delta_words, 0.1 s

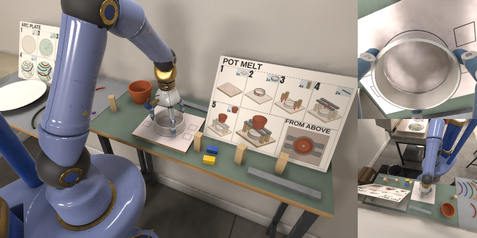R -54 559 657, 0 100 0, -25 0 97, 114, tips 0 -67 148, 56 31 148, -56 31 148. Base. Camera 606, -2 65 76, 100 3 0

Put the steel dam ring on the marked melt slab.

R down 8 tipaway 0 close 15t500513501i480490501m520489501 B500500500
